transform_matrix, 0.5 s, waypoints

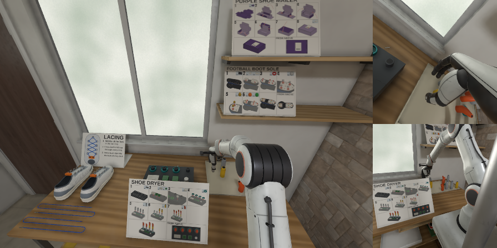R 775 34 145, 0 -1 -100, 100 3 0, 66, tips 21 23 177, 33 110 178, 9 110 178, -14 57 94, -31 55 84. Base. Camera 33 164 853, 89 7 -46, 8 -100 0
matrix: -0.026 1.000 0.002 0.775 1.000 0.026 -0.010 0.034 -0.010 0.001 -1.000 0.145; gripper: 0.066; thumb: 0.021 0.023 0.177; index: 0.033 0.110 0.178; middle: 0.009 0.110 0.178; ring: -0.014 0.057 0.094; little: -0.031 0.055 0.084
base: 0.000 0.000 0.000

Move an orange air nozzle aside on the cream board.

matrix: -0.551 0.835 -0.008 0.768 0.835 0.551 -0.003 -0.166 0.002 -0.008 -1.000 0.163; gripper: 0.067; thumb: 0.021 0.022 0.177; middle: 0.009 0.111 0.178; ring: -0.014 0.058 0.093; little: -0.030 0.055 0.085
